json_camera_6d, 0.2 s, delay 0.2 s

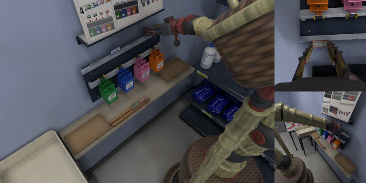R 78 -339 993, -57 -21 79, -75 52 -41, 59. Base. Camera 935, -3 -64 -77
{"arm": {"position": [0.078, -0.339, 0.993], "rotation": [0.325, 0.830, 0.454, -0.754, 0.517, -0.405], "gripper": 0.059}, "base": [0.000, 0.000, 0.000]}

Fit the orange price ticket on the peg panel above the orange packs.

{"arm": {"position": [0.077, -0.339, 0.994], "rotation": [0.324, 0.830, 0.454, -0.754, 0.517, -0.406], "gripper": 0.069}, "base": [0.000, 0.000, 0.000]}
